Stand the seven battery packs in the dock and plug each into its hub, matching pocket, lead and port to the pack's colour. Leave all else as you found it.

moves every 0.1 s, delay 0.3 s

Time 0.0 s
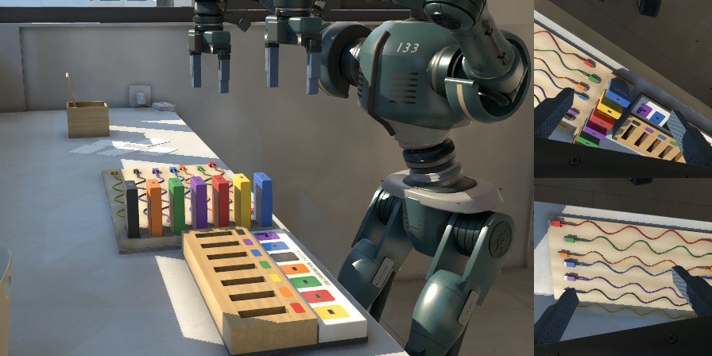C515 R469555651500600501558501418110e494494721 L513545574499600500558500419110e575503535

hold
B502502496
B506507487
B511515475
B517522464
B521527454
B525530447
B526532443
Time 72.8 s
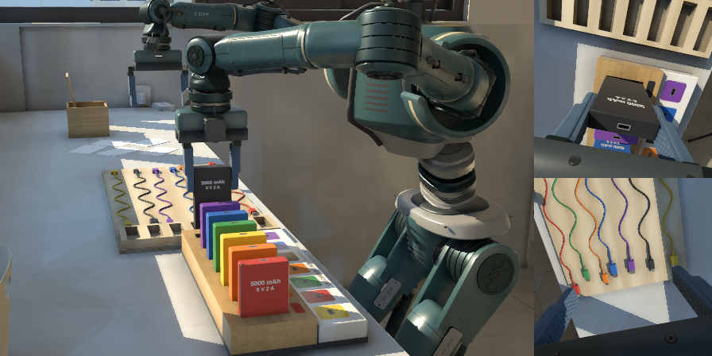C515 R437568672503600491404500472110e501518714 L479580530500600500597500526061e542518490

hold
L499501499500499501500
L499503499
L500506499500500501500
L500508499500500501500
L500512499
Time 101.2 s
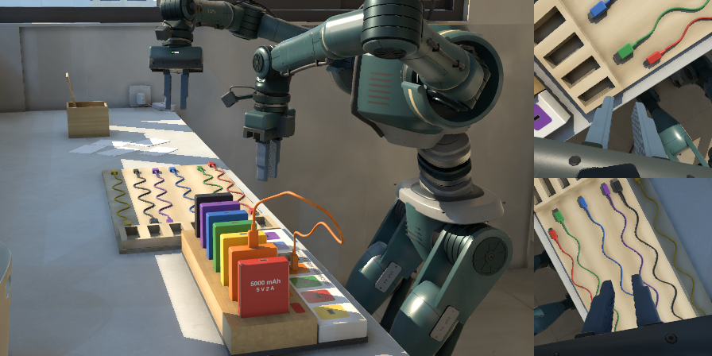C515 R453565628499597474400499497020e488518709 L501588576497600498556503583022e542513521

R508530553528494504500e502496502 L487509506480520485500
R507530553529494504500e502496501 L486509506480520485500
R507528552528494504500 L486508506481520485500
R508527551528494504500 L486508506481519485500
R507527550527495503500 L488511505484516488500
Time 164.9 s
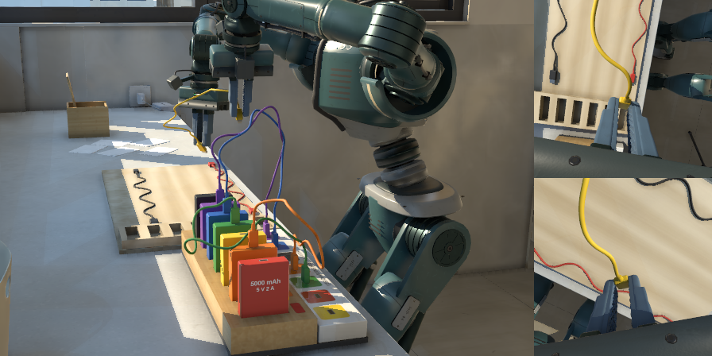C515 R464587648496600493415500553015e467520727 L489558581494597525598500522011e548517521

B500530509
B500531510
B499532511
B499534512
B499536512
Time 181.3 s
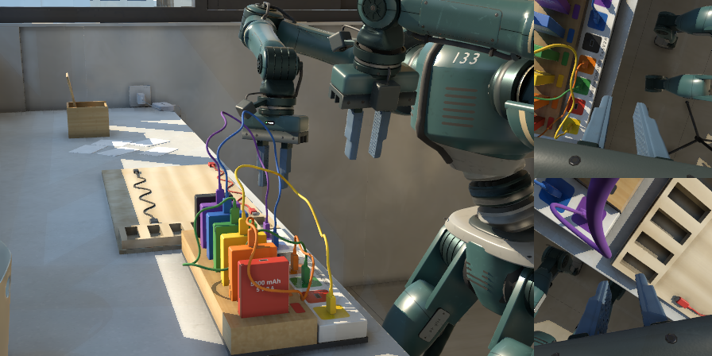C515 R502588567496600492411500545030e498519648 L533558503492597524595500531026e595518449

B497461474
B497462475
B497462475
B497463475
B497465477
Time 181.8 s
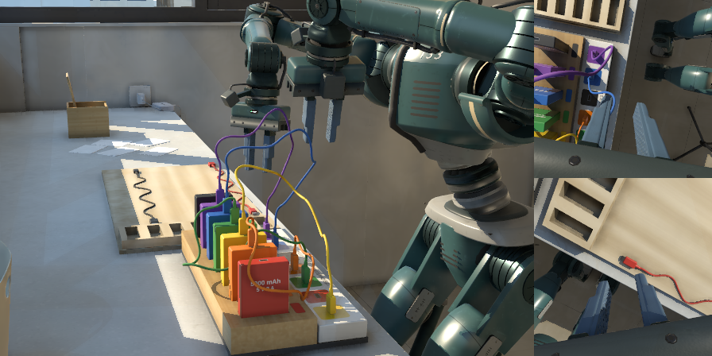C515 R496588597495600492416500554030e499519678 L520558530494597525598500522026e577518471

B497467478
B498469479
B498471481
B498473483
B498476484
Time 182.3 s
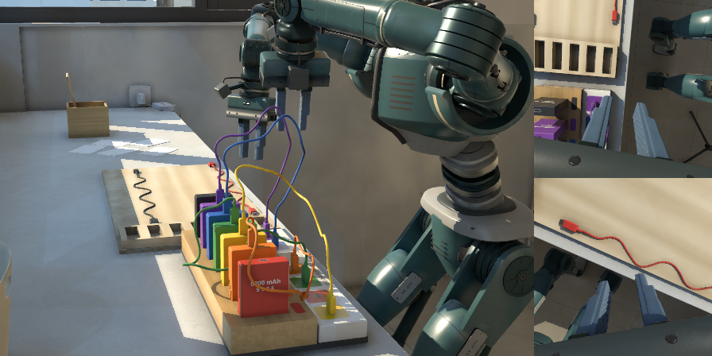C515 R492588625495600493421500561030e503519705 L510558556497597525599500513026e562518491

B498479486
B499482488
B499485490
B499488492
B499491494
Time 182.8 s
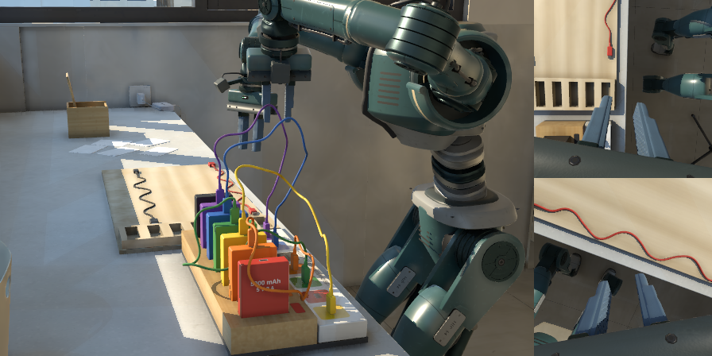C515 R492588644494600493424500566030e506519722 L505558574498597525600500507026e554518505

B500495496
hold
hold
hold
hold
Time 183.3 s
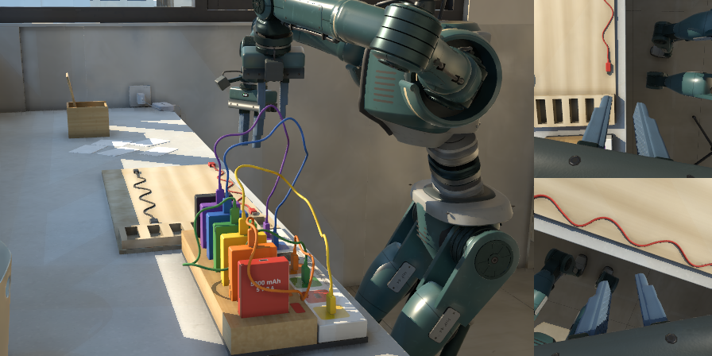C515 R491588651494600493426500567030e508519728 L503558581499597525600500505026e551518510

hold
hold
R498501505503497499493 L499506502496499499493
R494503512507493498500 L498513504490498499500
R489506521512487497500 L497524507482496497500
R486507528517482496500 L496532510476495496500
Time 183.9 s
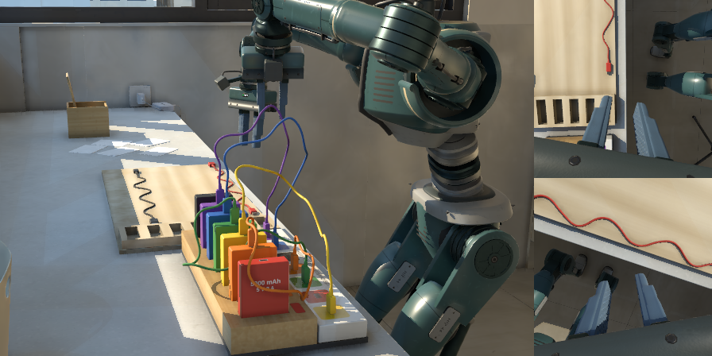C515 R491588651494600493426500567030e507519727 L503558581499597525600500505026e551518510

R484507533520478496500 L495536512472494496500
R482507535521477495500 L495537512471494496500
R481507536521478495500 L496537512471494496500e457495562
R481507535521478495500e495497488 L496536512471494495500
R481506534521477495500e495496488 L496535513471494496500
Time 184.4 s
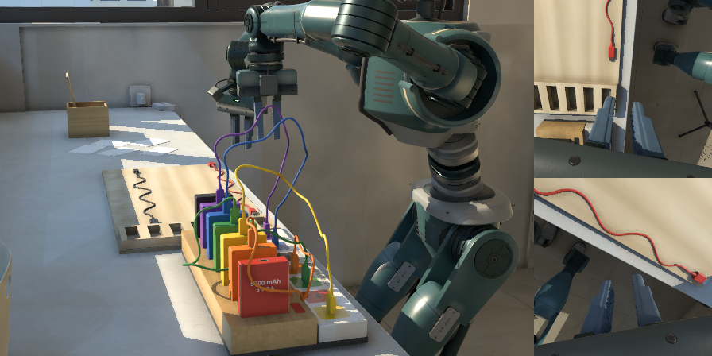C515 R485591664498598520409490540023e505519723 L501573585505599486599497514019e530512530

R480506534521477496500e496497490 L496534513472494496500
R480506533521478496500 L497532511478495497500
R481506531520479496500 L498529508485497498500
R485509524516483496500 L500522504492499499500
R489514518511488497500 L500514502
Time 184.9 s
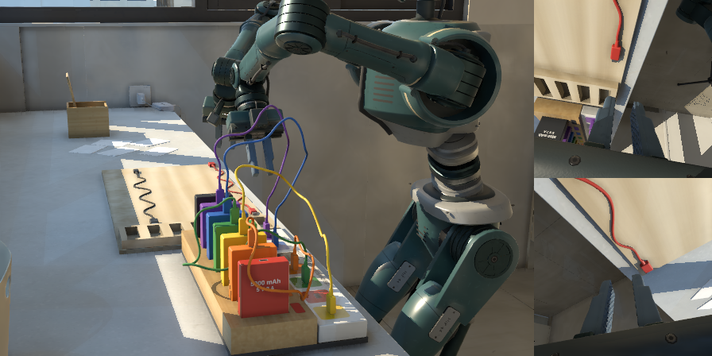C515 R474595683491584554400492496023e503518717 L499592591518578440596499527019e513519564

R494514509506493499500 L500506501500500500500
R498511503 L500502500
R500506500
hold
hold
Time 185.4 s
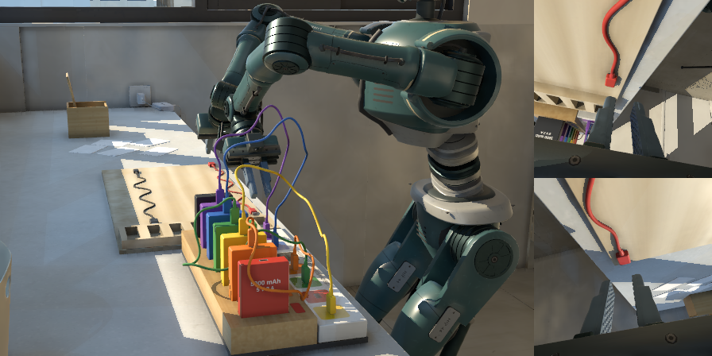C515 R468600693480571568404500472023e501521715 L498601593521571432596500529019e511525570

hold
hold
hold
L500500499
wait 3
R498504501 L493502497500501500500
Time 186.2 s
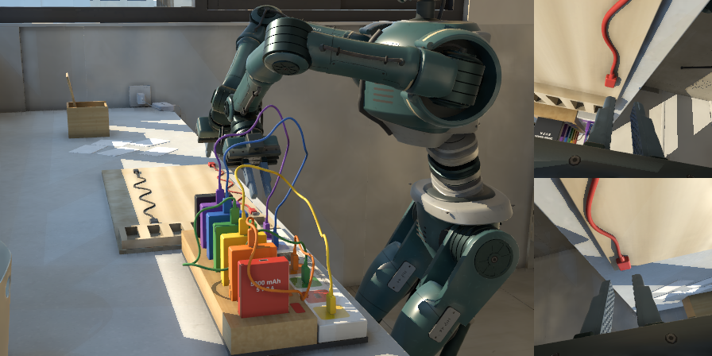C515 R468601693480571568404500472023e501521715 L498601593521571433596500529019e511525570

R497508503 L487504495500502500500
R496512504 L488510495
R496513504 L493514497
R498512502 L497513499
R499508500 L499510500
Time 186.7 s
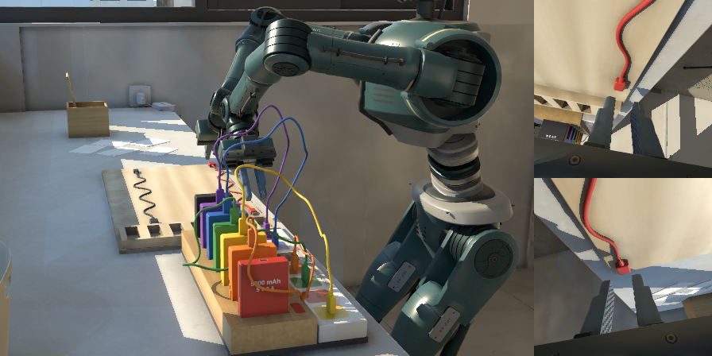C515 R467603694480571568404500472023e500522715 L495602591520571432596500528019e511526570

R500504500500501500500 L500505500
hold
R500500500500500500500
hold
R500500500500500500477 L500500500500500500480
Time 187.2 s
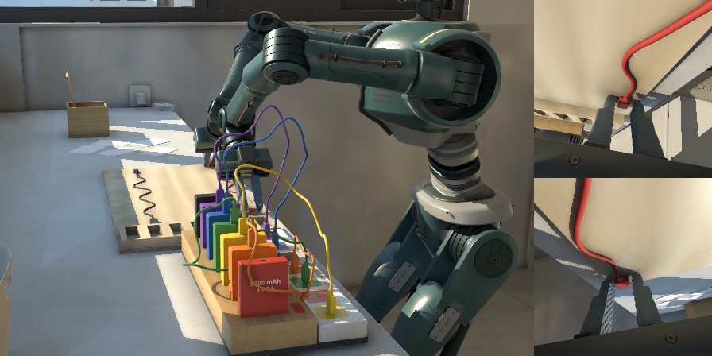C515 R466608694481571568404500473023e500525714 L494607591520571432596500528019e510529570

hold
hold
hold
hold
hold
R500499499 L500499501
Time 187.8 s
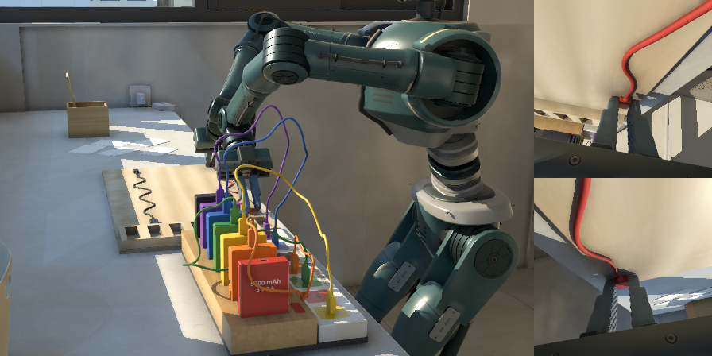C515 R466608694481571568404500473015e500526714 L494607591519571432596500528011e510529570

R500493498 L500493502
R502486496499500500500 L499485503501501500500
R506481490496504501500 L500476501505501501500
R510479483492509502500 L502469498511502502500
R514482475487515503500 L504464493519504503500
R518487470483519504500 L507461489525505503500
R521490467480521505500 L509460487529505504500
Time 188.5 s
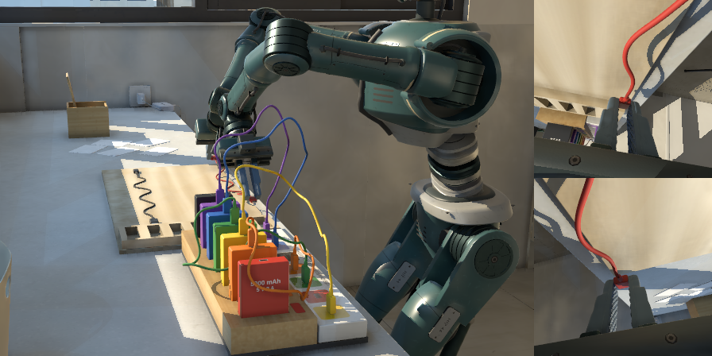C515 R468601690484575565402497479015e501522715 L494598591517576437597500526011e512522565

R521491466479522505500e505496509 L509460486530505504500
R520491465479523505500 L509460486530506504500
R519490465479523505500 L509459486530506504500
R519490465478522504500 L508460487529505504500e548508449
R519490465478522504500 L508462488526505503500e545510459
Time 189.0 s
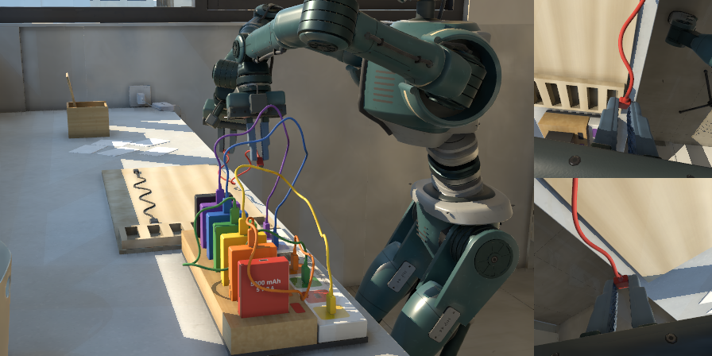C515 R478595675496591542402488515015e503520719 L498578586506597477599498515011e525512536

R518490466480522505500 L507470491520504502500
R516490469481521505500 L504480494513503501500
R512492476485516503500 L501491498507501501500
R507495485490510502500 L500497500
R503498492495505501500 L500500500
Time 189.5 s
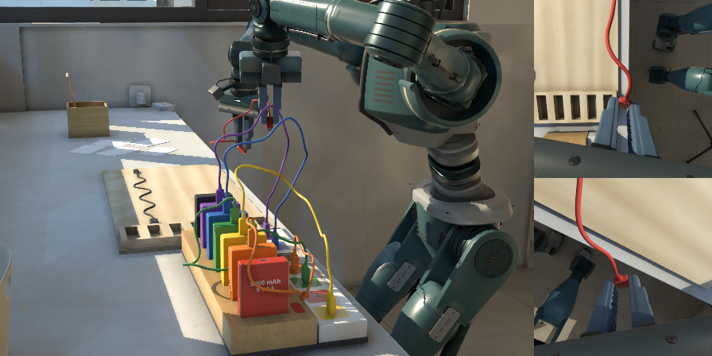C515 R489589655496600502420495560015e506520726 L503559580499597524600500505011e551517510

hold
R500500500
hold
hold
hold
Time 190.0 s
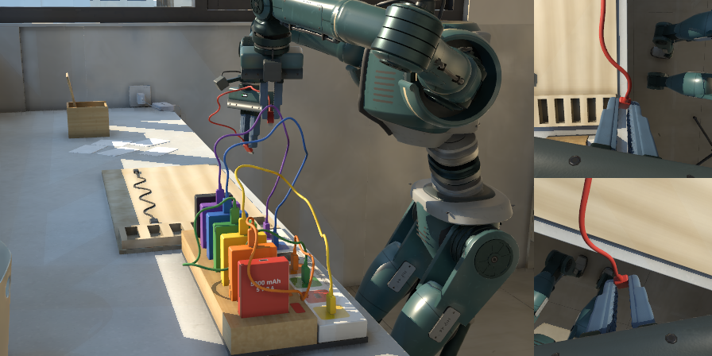C515 R491588650494600493426500568015e507521727 L503558580498597526600501505011e552518510

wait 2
B500502501
B500506503
B500510505
B500513507
B500516508
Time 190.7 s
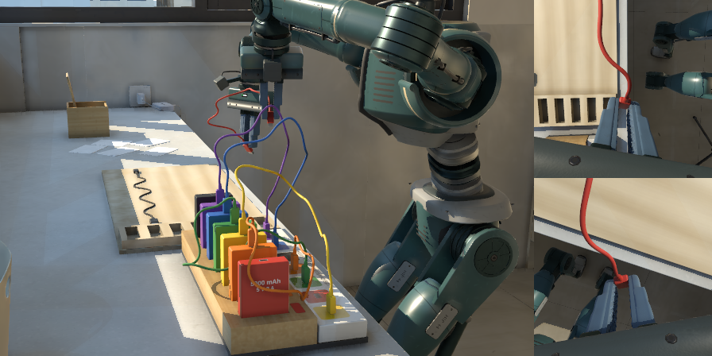C515 R491588650494600493426500567015e507521726 L503558579498597526600500505011e552518508

B499519509
B499522511
B499525513
B500528514
B499531516
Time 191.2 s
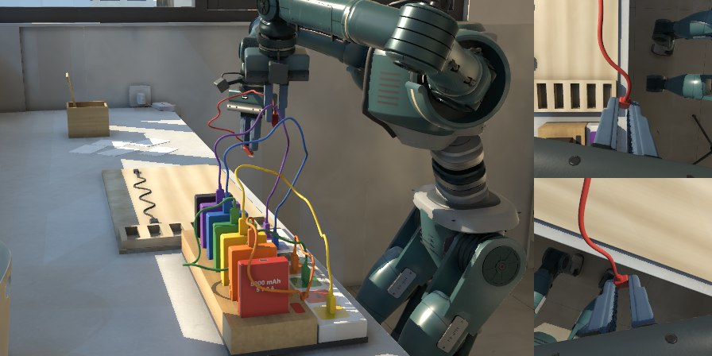C515 R492588640494600493424500566015e506521718 L505558570498597526600500507011e556518501

B499532517
B499534518
B499536518
B499538519
B499539519
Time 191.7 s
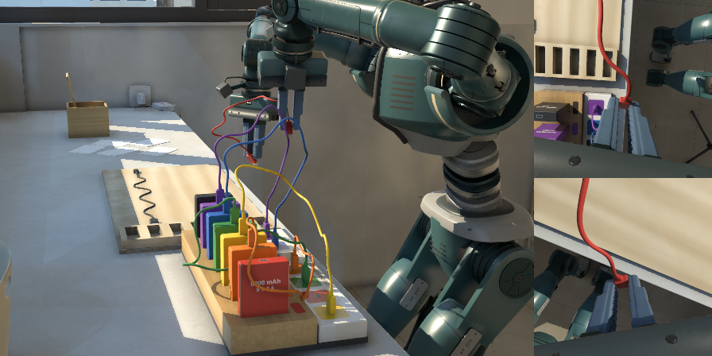C515 R494588620495600493421500561015e504521698 L512558550496597526599500513011e566518484

B499539520
B499540520
B499540520
B498540520
B498539520
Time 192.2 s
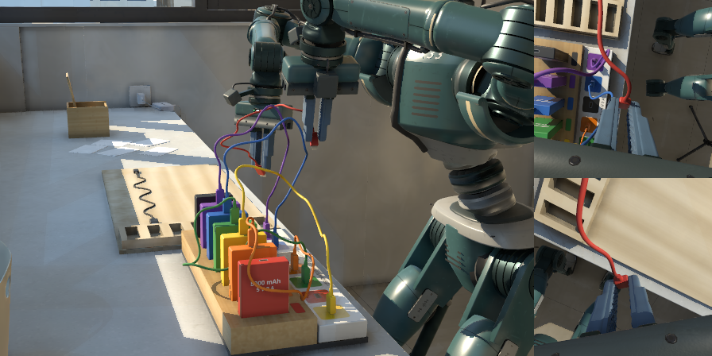C515 R500588591495600492416500555015e503521666 L523558523494597525598501521011e584518459

B499538520
B499536519
B499535518
B499534517
B499532516
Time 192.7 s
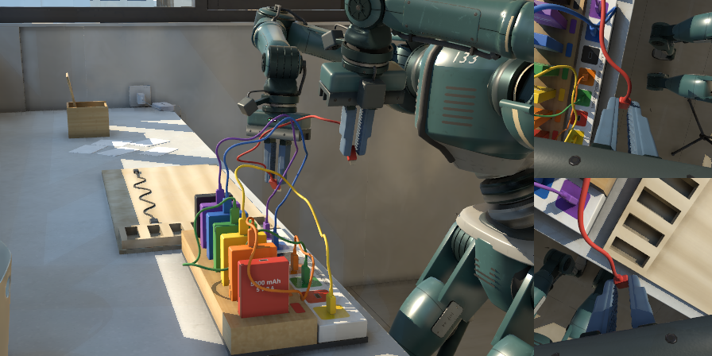C515 R506588566496600492413500549015e505521644 L534558499492597525596501527011e597518442

B499530515
B499527514
B500525513
B500521511
B500518509
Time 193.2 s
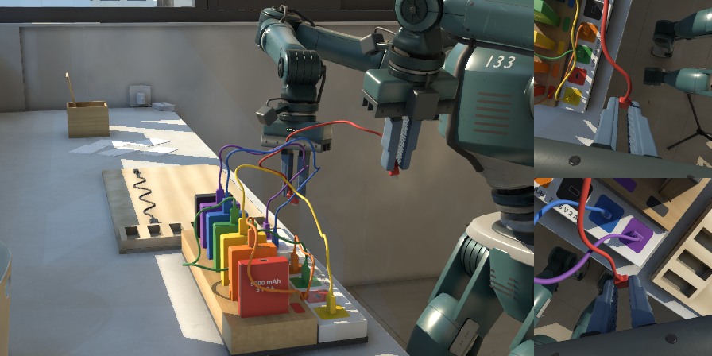C515 R514588541496600492410500543015e508521618 L546558477491597524594501534011e615518423

B499515508
B500512506
B500508504
B500505502
hold
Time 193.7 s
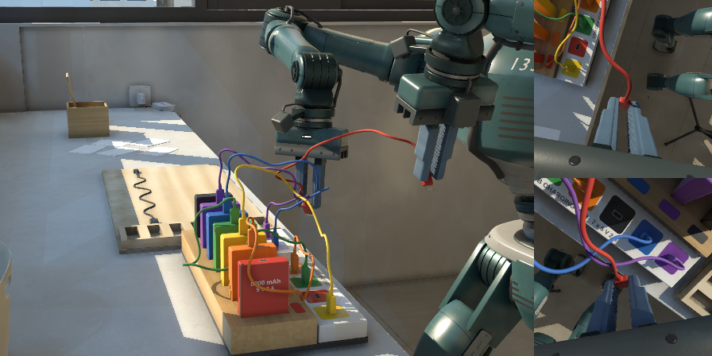C515 R520588529496600492408500540015e510521606 L554558465490597524593501537011e623518415

hold
hold
R501500494498503502500 L491502497502500501500
R504501485496507505500 L481503494506501502500
R507502473493513508500 L467506489510502503500
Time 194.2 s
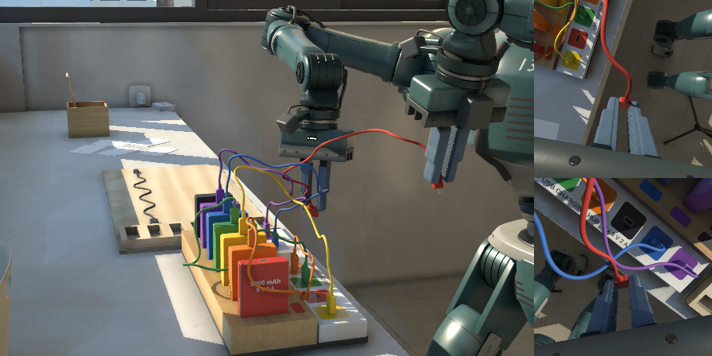C515 R520588526496600492408500539015e510521604 L555558464490597524593501538011e624518413

R509502463490518511500 L455509485513502504500
R510501457488521513500 L446510482516503505500
R511501455487522514500 L444510481517503506500e468517506
R511501456487522514500 L443510481517502507500e463516510
R511501457487523515500 L443511482517502507500
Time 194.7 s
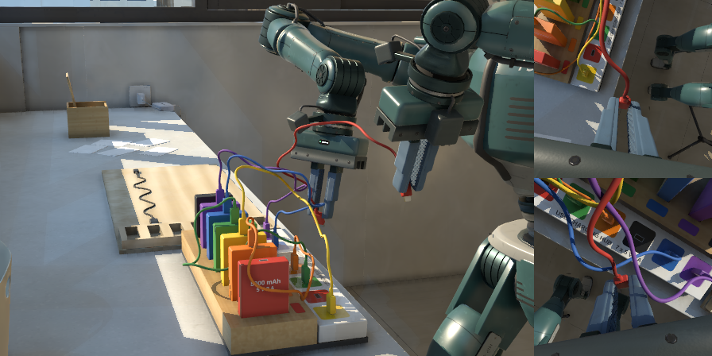C515 R523589514480596482419494558015e509518589 L539561458486591539594499535011e615524414

R511501457487523514500 L450513485515502506500
R511501458487523514500 L459516489512502504500
R507503462488520513500 L474520495507501503500
R502505468490517511500 L487523501503500502500
R494509477494511507500e515509473 L495519503501500501500
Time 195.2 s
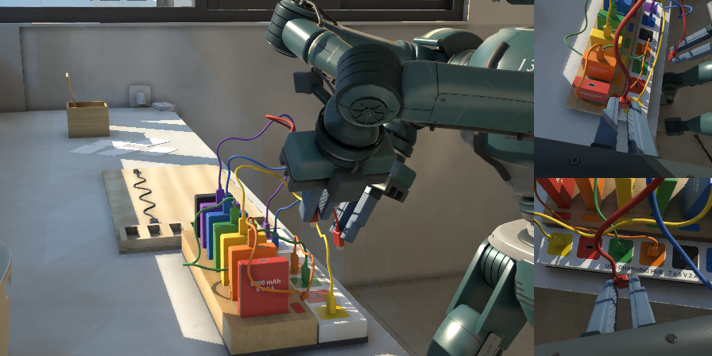C515 R529589490447581476451494587015e517518556 L511567448480574564595499530011e594534422

R487512486497505503500e506508488 L498513503
R486512493e500507497 L499506502
R491509497499500500500
R495504499
hold
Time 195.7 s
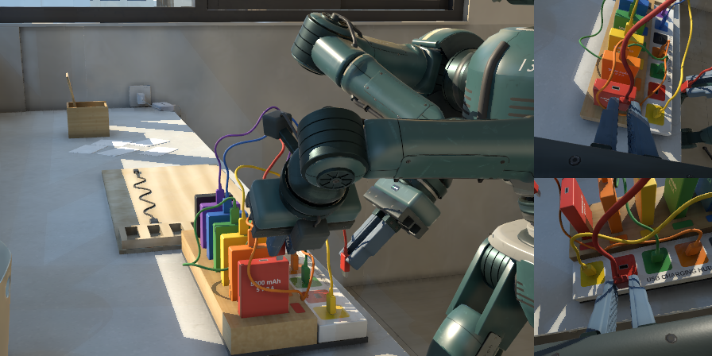C515 R527593477431570480472500596015e524523543 L506576448479570568596500529011e591539424

R500500500 L500500500
hold
hold
hold
hold
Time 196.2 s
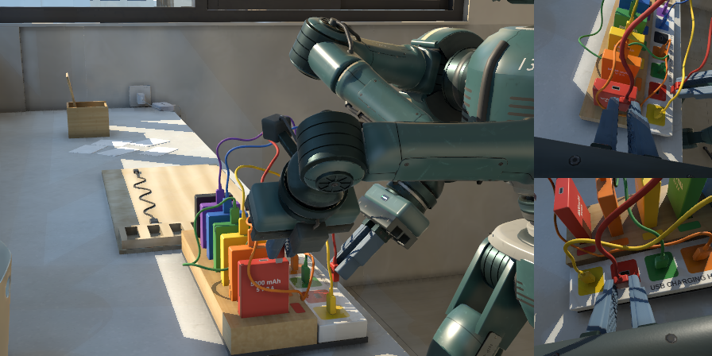C515 R525595477431570480472500596015e523524543 L506577448479570568596500529011e591539424

hold
hold
hold
hold
R499500500 L499500501
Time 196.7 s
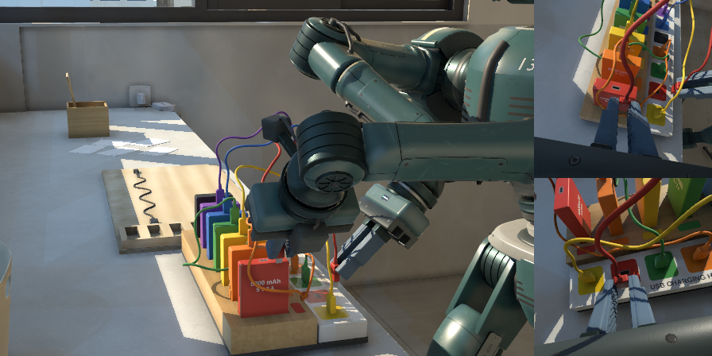C515 R525595477431570480472500596015e523524543 L506577448479570568596500529011e591539424

R495501499 L496500505
R489502498500501500500 L492500510500501500500
R487504498 L490501513
R487505498 L490502512
R491504498 L493501509
R496502499 L497501504
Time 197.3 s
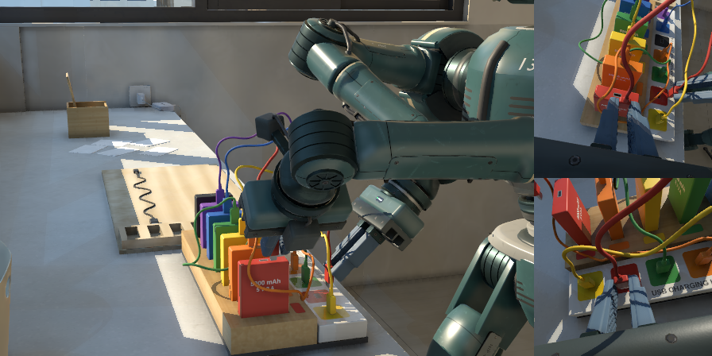C515 R523595476431570480472500596015e523524543 L503577451480570568596500528011e589539425

R499503500 L499502501
R500504500 L500504500
R500505499 L500505500
R500506499 L500506500
R500509500 L500508500
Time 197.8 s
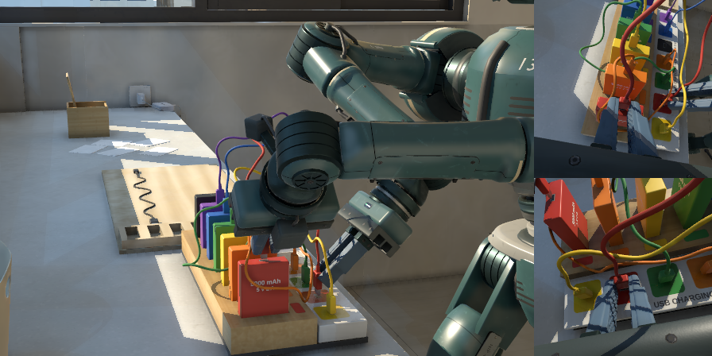C515 R519598476431570480473500596015e522526544 L501578454480570568596500528011e586540427

R499511500 L499510501500501499500
R499511500 L499510501500501499500
hold
hold
hold
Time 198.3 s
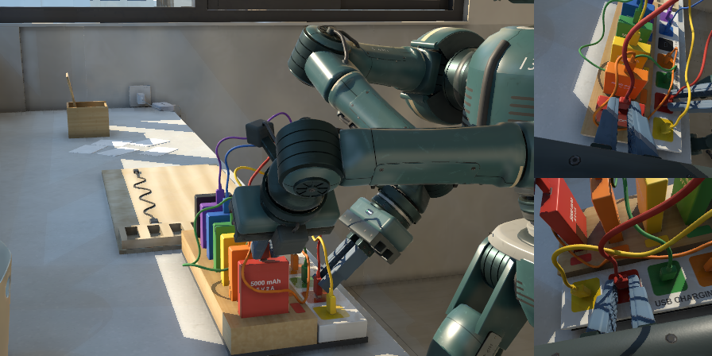C515 R520600475430569480473500596015e522528543 L501579454480570569596501528011e586541428

L500512501
L500516501
L500517501
L500516500
R499511500 L500509500
R498515500 L500503499
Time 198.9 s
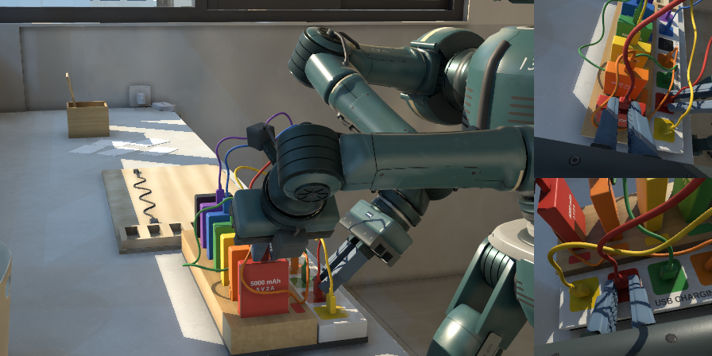C515 R520600475430569480472500596015e522528543 L501580454479569569596501528012e586542428

R498516500 L500501500
R499515501
R499509501
R499502501
R500501501
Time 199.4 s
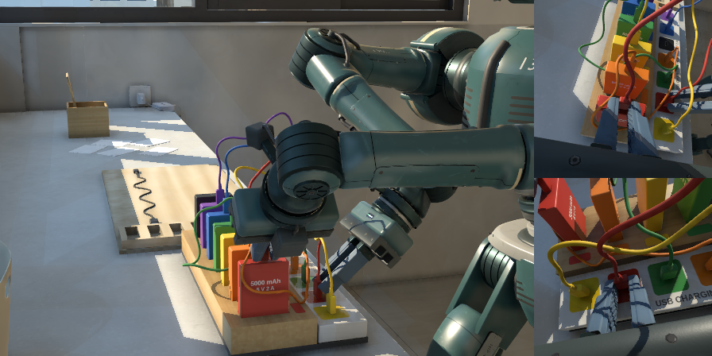C515 R520600475429567479473500596015e523528542 L501580454479570568596501528011e586541428

hold
hold
R500501501500501499515 L500501499500500500515
hold
hold
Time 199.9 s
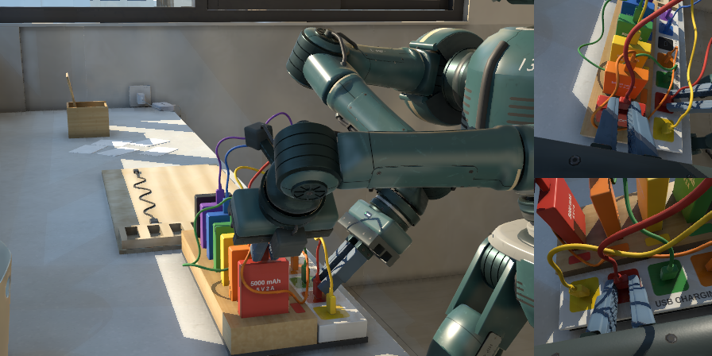C515 R519600475431569480472500596015e522528543 L501580454480570569596500527011e586541428

hold
hold
R501499500 L500499499
R504496501 L501494495
R509491502 L503486490
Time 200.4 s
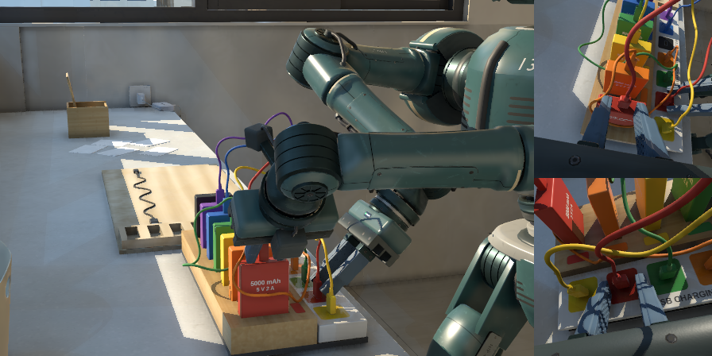C515 R519601476431570480473501596030e522528544 L501580454480570569596500527026e586541428

R515485505501499500500 L506477485
R520480508e503484501 L508469481499500499500
R519478515503495497500e498479511 L516467484496499499500
R513482523506490493500 L528471494492499498500
R504488531508485490500 L540479505489498496500e540476476
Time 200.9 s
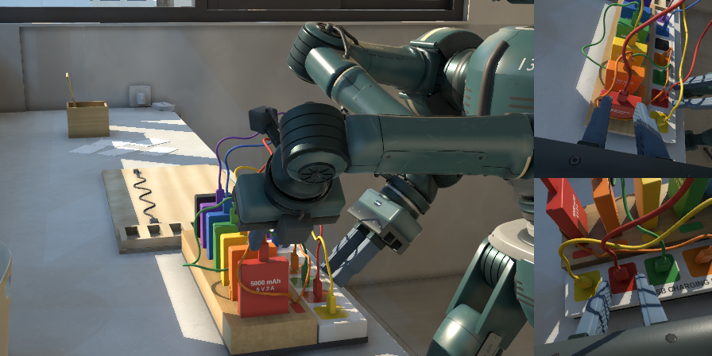C515 R524596477432570480472500596030e522526544 L503573449480570569596500527026e587539427

R496494536510482488500 L546487515487497495500
R492497539511480487500 L551492520485497495500
R490499542512478486500 L555494522484498495500
R490498544513477486500 L557493522483498494500
R490497546513477485500 L557493522484497494500e531480496
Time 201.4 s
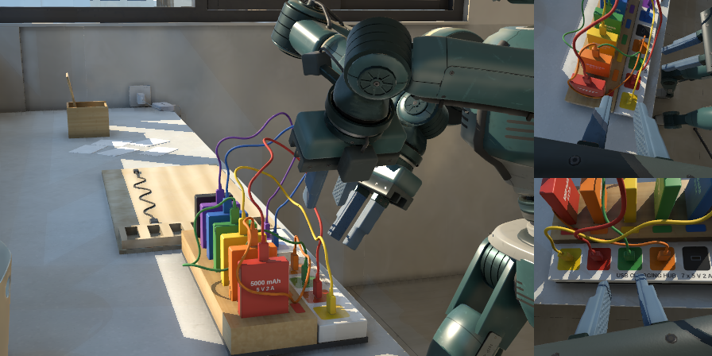C515 R527589494452584476447493584030e514516565 L524561452483584552595500532026e607526416

R490497545513477485500 L551494520485497494500
R490498544513478486500 L539496515489498495500
R491498540511480488500e504503538 L524497509493499497500
R494499529508485491500 L511498504497500498500
R496499519506490494500
